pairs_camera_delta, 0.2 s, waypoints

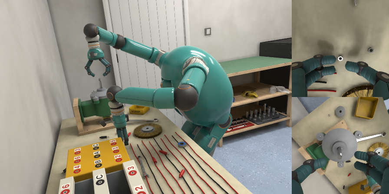R -252 -117 1153, 12 95 30, 97 -4 -25, 53, tips 0 -36 133, 12 35 134, -12 35 134. L -104 210 962, 11 95 29, -27 -26 93, 17, tips 0 17 129, 12 -16 130, -12 -17 130. Base. Camera 1282, -12 -95 -29

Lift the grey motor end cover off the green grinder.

R: position x=-1 y=+20 z=+4 rotation rx=+0.0 ry=-0.1 rz=+0.0 grip=+1 thumb thumb_x=+0 thumb_y=+0 thumb_z=+0 index index_x=+0 index_y=+0 index_z=+0 middle middle_x=+0 middle_y=+0 middle_z=+0 | L: position x=+0 y=+0 z=+0 grip=-1 thumb thumb_x=+0 thumb_y=+0 thumb_z=+0 index index_x=+0 index_y=+0 index_z=+0 middle middle_x=+0 middle_y=+0 middle_z=+0
